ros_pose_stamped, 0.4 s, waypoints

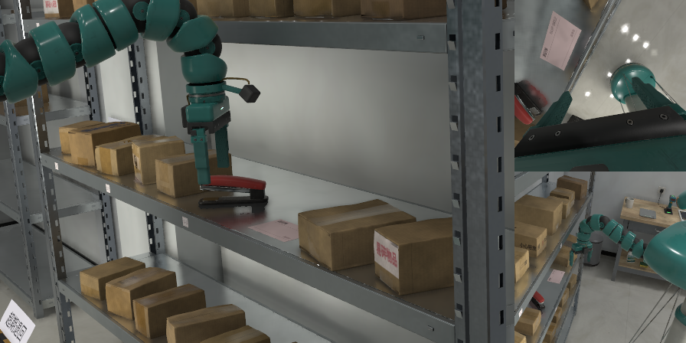R 508 293 144, 0 1 -100, -1 -100 -1, 110. Camera 935 -1113 469, -24 95 -22, 97 22 -8
pose: {position: {x: 0.5076, y: 0.2928, z: 0.1435}, orientation: {x: -1.000, y: 0.003, z: -0.001, w: 0.003}}
gripper: {position: 0.1100}

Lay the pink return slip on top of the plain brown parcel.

pose: {position: {x: 0.5360, y: 0.3251, z: 0.0985}, orientation: {x: -0.992, y: 0.087, z: -0.037, w: 0.087}}
gripper: {position: 0.0700}
